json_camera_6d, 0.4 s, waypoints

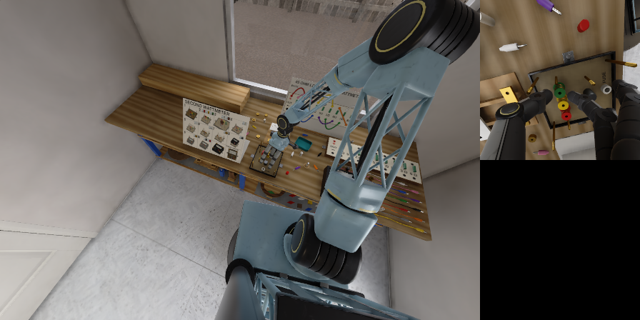R 217 -43 992, -4 53 85, -63 64 -43, 27, tips 0 -26 176, 30 101 172, 0 24 179, -30 102 173. Base. Camera 1663, 0 -49 -87
{"arm": {"position": [0.217, -0.043, 0.992], "rotation": [0.772, 0.557, -0.306, -0.634, 0.643, -0.430], "gripper": 0.027, "thumb": [0.000, -0.026, 0.176], "index": [0.030, 0.101, 0.172], "middle": [0.000, 0.024, 0.179], "ring": [-0.030, 0.102, 0.173]}, "base": [0.000, 0.000, 0.000]}

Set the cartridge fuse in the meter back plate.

{"arm": {"position": [0.218, -0.047, 0.985], "rotation": [0.773, 0.556, -0.306, -0.633, 0.643, -0.431], "gripper": 0.032, "thumb": [0.000, -0.029, 0.176], "index": [0.030, 0.124, 0.158], "middle": [0.000, 0.027, 0.179], "ring": [-0.030, 0.124, 0.158]}, "base": [0.000, 0.000, 0.000]}
